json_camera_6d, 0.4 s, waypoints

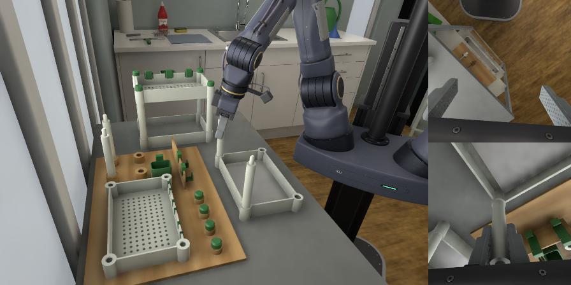R 18 -30 799, -24 81 54, -20 50 -84, 19. L 456 -38 511, -4 85 52, 88 28 -39, 110. Base. Camera 506, 4 -85 -52
{"right": {"position": [0.018, -0.030, 0.799], "rotation": [0.948, 0.315, -0.041, -0.203, 0.501, -0.841], "gripper": 0.019}, "left": {"position": [0.456, -0.038, 0.511], "rotation": [0.479, -0.441, 0.759, 0.877, 0.279, -0.391], "gripper": 0.110}, "base": [0.000, 0.000, 0.000]}

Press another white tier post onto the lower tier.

{"right": {"position": [0.018, -0.032, 0.798], "rotation": [0.950, 0.308, -0.045, -0.202, 0.501, -0.842], "gripper": 0.045}, "left": {"position": [0.457, -0.039, 0.511], "rotation": [0.479, -0.440, 0.759, 0.877, 0.279, -0.392], "gripper": 0.110}, "base": [0.000, 0.000, -0.001]}
